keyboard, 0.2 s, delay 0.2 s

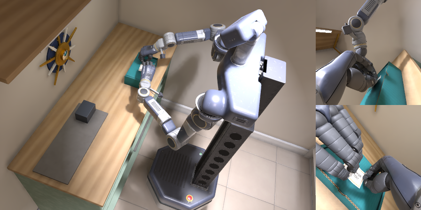R 82 1149 1224, -5 100 7, -100 -6 4, 0, tips 14 41 123, 22 50 125, 4 52 124, -12 51 122, -28 53 110. L 108 1123 1140, -9 56 83, -30 78 -56, 20, tips 15 -29 124, 20 -64 125, 4 -64 125, -12 -65 122, -28 -67 109. Base. Camera 1234, 11 78 61, 99 -14 0

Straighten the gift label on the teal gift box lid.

L> d1 f4 w4 k1
